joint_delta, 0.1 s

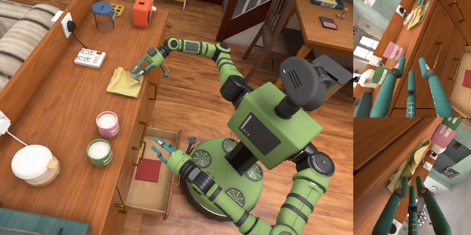R joints 109 133 -96 111 126 -42 -16, 356 -554 623, 94 13 -30, 3 88 48, 20. L joints 86 20 -89 100 98 -12 143, 472 -200 626, 13 -97 -21, -91 -4 -41, 34. Torso joints 455. Camera 713 75 1383, -41 -37 -83, -79 59 13

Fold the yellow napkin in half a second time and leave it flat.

R496500500501497500501480
